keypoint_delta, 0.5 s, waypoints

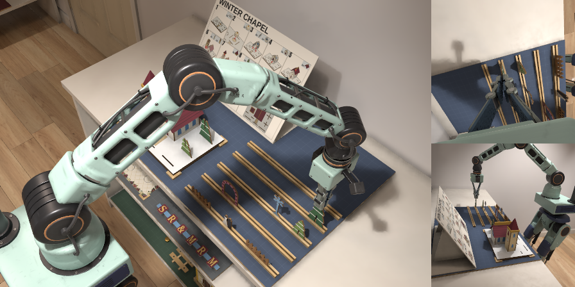R 266 973 617, 0 100 0, -75 0 -66, 3. Base. Camera 1914, 0 77 64, 100 0 0

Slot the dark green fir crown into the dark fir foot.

R493461507499501497506501503 B500500500
